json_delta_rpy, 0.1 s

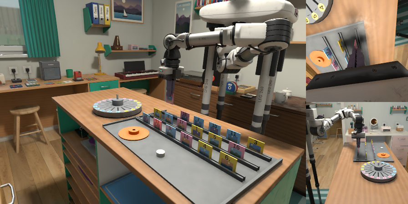R 573 -133 118, 1 -1 -100, -97 24 -1, 2. Base. Camera 1288 346 336, -74 -60 -29, -63 77 2

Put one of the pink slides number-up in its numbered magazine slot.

{"arm": {"position": {"x": 4.1, "y": -21.6, "z": 6.2}, "rotation": {"roll": 0.0, "pitch": 0.0, "yaw": -0.4}, "grip": 0.00}}
